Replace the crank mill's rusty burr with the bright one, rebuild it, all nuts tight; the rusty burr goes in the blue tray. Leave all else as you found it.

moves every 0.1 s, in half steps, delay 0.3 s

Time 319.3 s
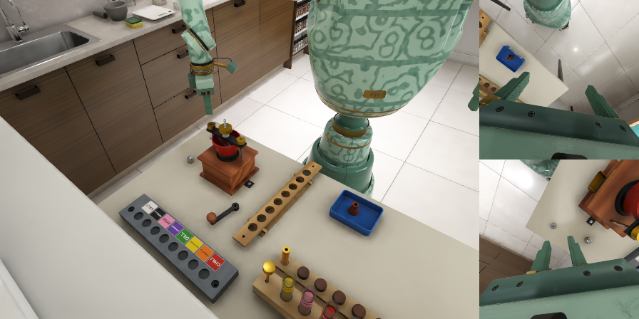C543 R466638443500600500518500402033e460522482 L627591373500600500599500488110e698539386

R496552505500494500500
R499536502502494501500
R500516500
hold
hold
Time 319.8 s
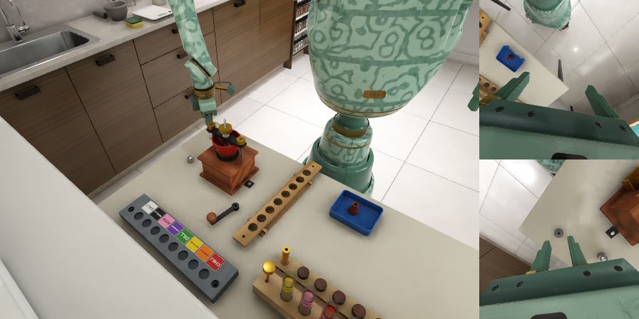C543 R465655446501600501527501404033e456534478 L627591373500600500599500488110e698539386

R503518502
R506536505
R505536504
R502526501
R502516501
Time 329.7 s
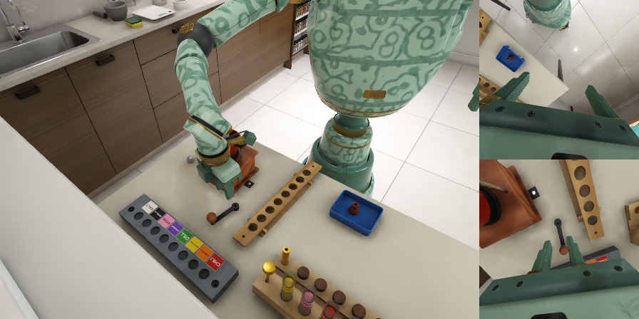C543 R483644365508600506563500422030e466575433 L627591373500600500599500488110e698539386

R500544500
R502528501
R500514500
R500506500
R502502501
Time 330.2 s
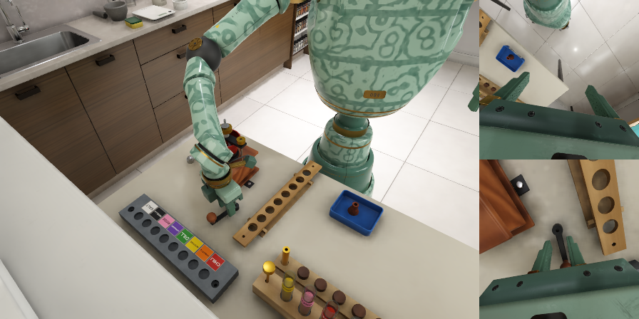C543 R483662365507600506562500422030e471583431 L627591372500600500599500488110e698539386

hold
hold
R500500500500500500471
hold
hold
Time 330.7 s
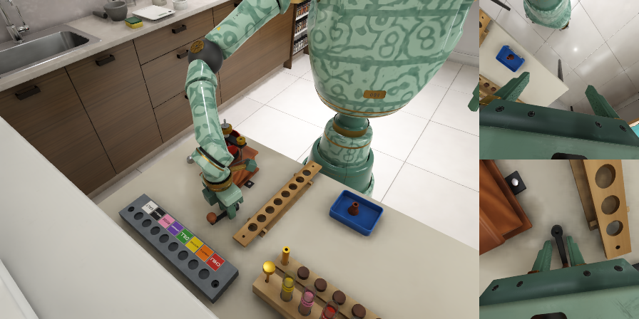C543 R483664365507600505563500422030e471584431 L627591373500600500599500488110e698539386

hold
hold
hold
R502478501
R500452503500498500500
R499424504499494502500
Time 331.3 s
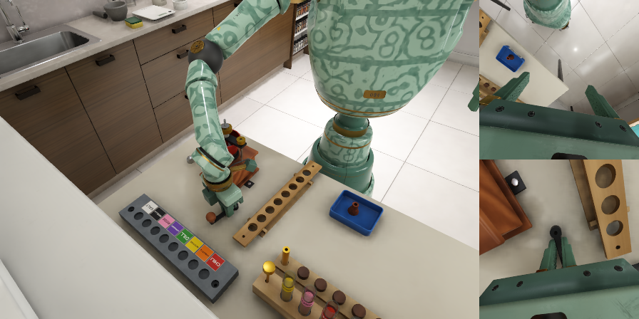C543 R483664365507600506563500422011e472584431 L627591373500600500599500488110e698539386

R500404507499492502500
R499394512499490502500
R499392517498488503500
R496394528498488503500
R496398538499490502500
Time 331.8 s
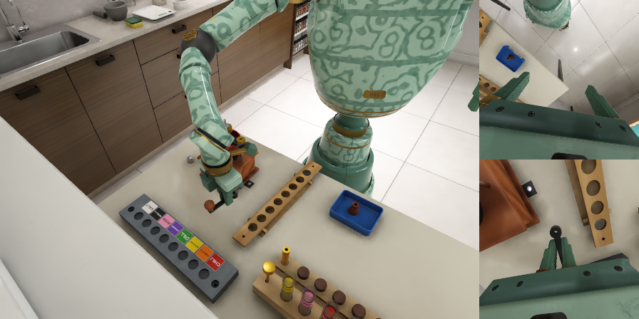C543 R483649366506600504565500424011e466578434 L627591373500600501599500488110e698539386

R495402549500490503500
R494410561500488503500
R491424574499488502500
R489440583499490502500
R491466581499492502500
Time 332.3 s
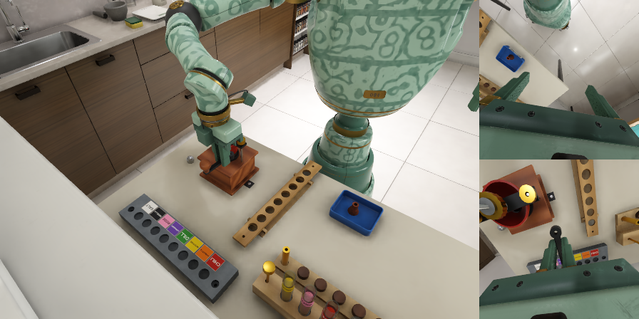C543 R482619376502600502573500432011e457561446 L627591373500600501599500488110e698539386

R494488571499492502500
R495504549
R495514529502496501500
R497512513
hold
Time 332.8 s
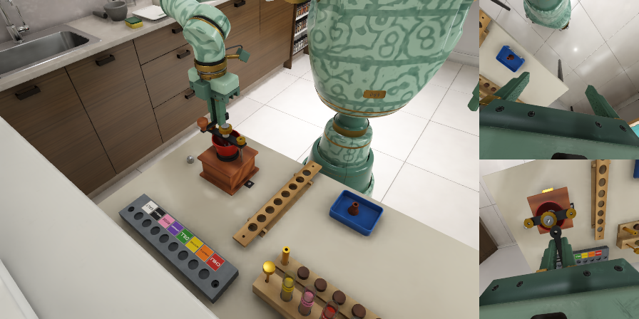C543 R479609395500600500578499438011e454548465 L627591373500600501599500488110e698539386

hold
hold
R501500496
R500502493
R501512496
R500520500
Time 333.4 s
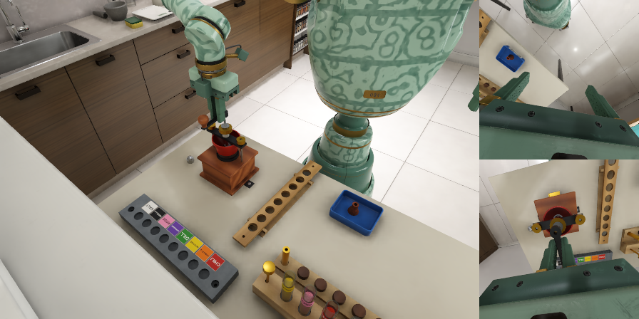C543 R479611398500600500579500439011e454547466 L627591373500600500599500488110e698539386

R499514502
hold
hold
hold
R502508501
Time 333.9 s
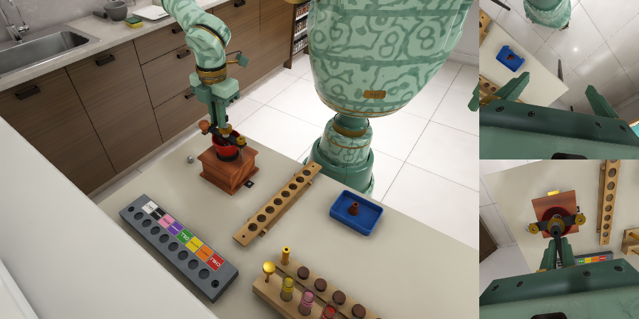C543 R479614397500600500579500439011e454549465 L627591373500600500599500488110e698539386

R500516500
R500518500
R500516500
hold
hold
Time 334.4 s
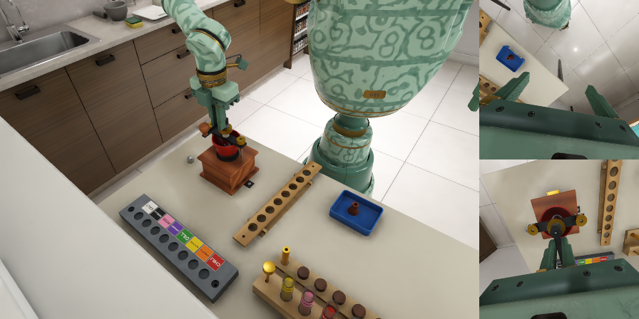C543 R479617397500600501579500439011e454549465 L627591373500600500599500488110e698539386

hold
R500500500498500499519
hold
hold
hold
R502488501
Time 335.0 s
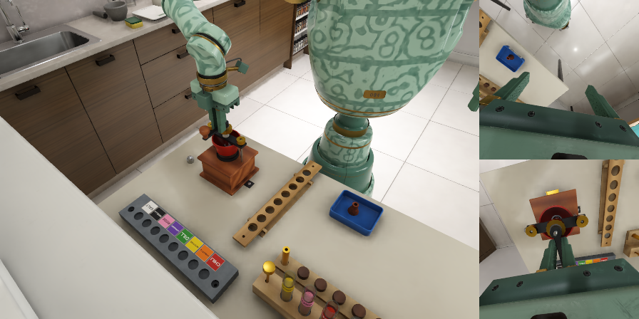C543 R479618397500600500579500439030e454550465 L627591373500600500599500488110e698539386

R500470503
R496456505500494500500
R490454507500486500500
R473466519499470502500
R447488540500450503500
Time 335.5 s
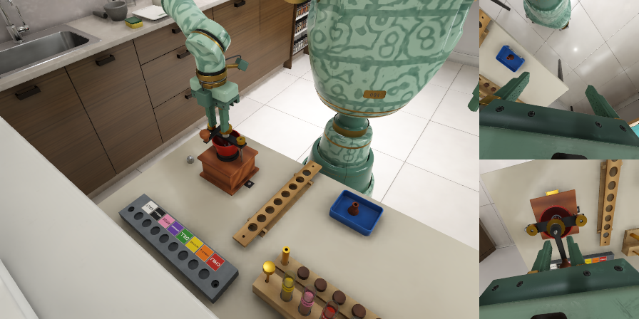C543 R479614397501600500580499439030e454548466 L627591373500600501599500488110e698539386

R433514552500436500500
R430540552500432500500e510472553
R433560547500428500505
R442574539499426502500
R454584533499426502500
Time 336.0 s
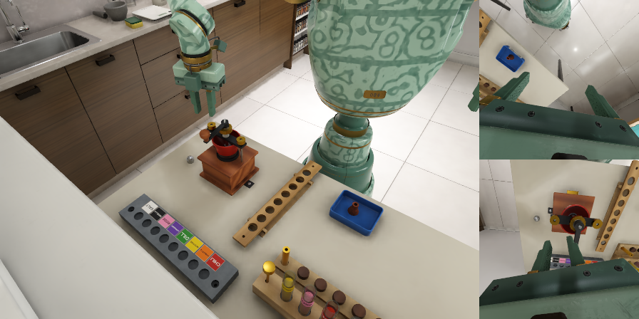C543 R468610405500600500596500470030e455540475 L627591373500600500599500488110e698539386

R466592524499426502500
R474596518499428502500
R482596514499430502500
R490588507499436502500
R495576504499446502500
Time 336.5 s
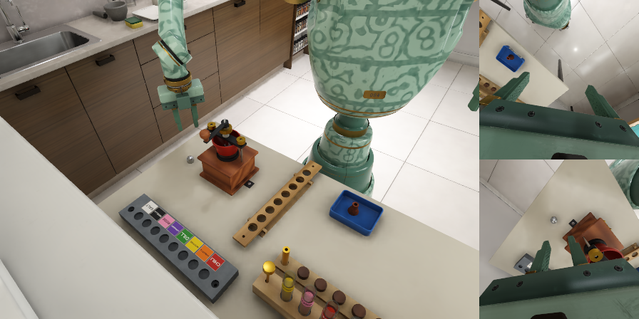C543 R453634415501600500590500544035e455542477 L627591373500600500599500488110e698539386

R498558503500458500500
R500542503500470500500
R502524501499482502500
hold
hold
